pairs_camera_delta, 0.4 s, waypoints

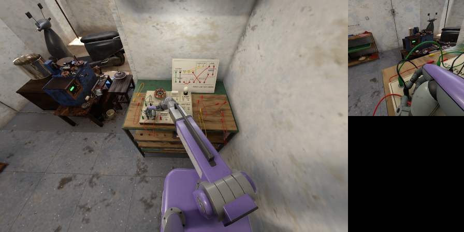R -204 17 902, -43 85 29, -74 -52 43, 4, tips 18 31 104, 18 65 105, 6 36 86, -9 31 78, -19 32 70. Base. Head 2 55. Camera 1666, 0 -58 -82

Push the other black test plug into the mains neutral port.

position x=-1 y=-7 z=-8 rotation rx=-1.7 ry=-4.4 rz=+3.1 grip=-1 thumb thumb_x=+0 thumb_y=+0 thumb_z=+0 index index_x=+0 index_y=+0 index_z=+0 middle middle_x=+0 middle_y=+0 middle_z=+0 ring ring_x=+0 ring_y=+0 ring_z=+0 little little_x=+0 little_y=+1 little_z=+1
